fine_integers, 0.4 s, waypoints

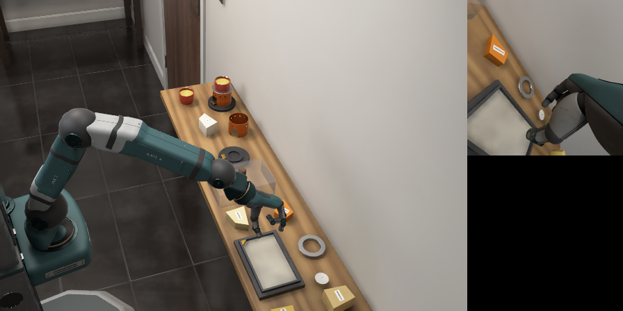R 577 -364 119, 1 -38 -92, 98 -18 9, 31, tips 15 12 125, 15 74 125, 6 44 73. Camera 5 -1106 1212, 38 64 -67, 88 -48 4
57677,-36371,11910,21804,17760,-3382,3108,1536,1245,12470,1543,7355,12498,613,4351,7312

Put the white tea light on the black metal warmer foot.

65432,-45206,8057,16315,18510,-6700,3540,1531,1196,12446,1463,8109,12530,610,4369,7486
